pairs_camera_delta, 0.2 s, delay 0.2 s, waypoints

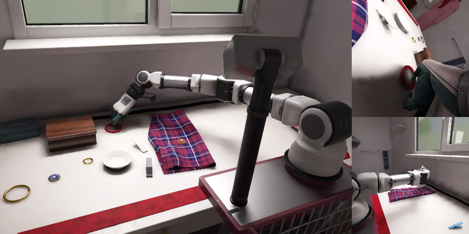R -270 24 1283, -43 69 58, -46 38 -80, 18, tips 17 24 107, 17 70 107, 6 44 75, -10 41 66. Camera 652, 6 -88 -47

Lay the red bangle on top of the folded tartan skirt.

position x=-1 y=+16 z=+8 rotation rx=-0.3 ry=+0.4 rz=-0.6 grip=+1 thumb thumb_x=+0 thumb_y=+0 thumb_z=+1 index index_x=+0 index_y=+0 index_z=+1 middle middle_x=+0 middle_y=+0 middle_z=+0 ring ring_x=+0 ring_y=+0 ring_z=-1
